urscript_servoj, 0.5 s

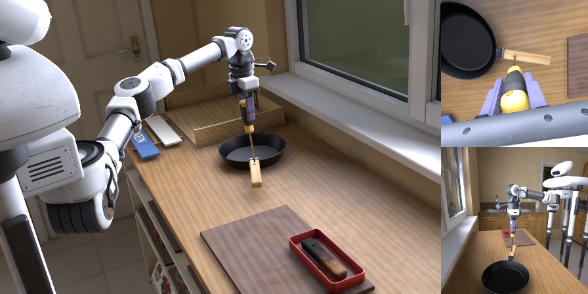R joints -53 104 91 48 78 98 15, 830 320 225, 1 -2 -100, -17 -98 1, 33. Torso joints 670. Base. Camera 74 -891 760, 43 81 -40, 85 -52 -12
servoj([-0.9323, 1.8183, 1.5902, 0.8367, 1.3562, 1.7108, 0.2545])
rq_move(179)
set_torso([0.670])
set_base([0.000, 0.000, 0.0000])

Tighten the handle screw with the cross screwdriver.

servoj([-0.9428, 1.8438, 1.6403, 0.8589, 1.3012, 1.6806, -0.9458])
rq_move(200)
set_base([0.000, 0.000, 0.0001])
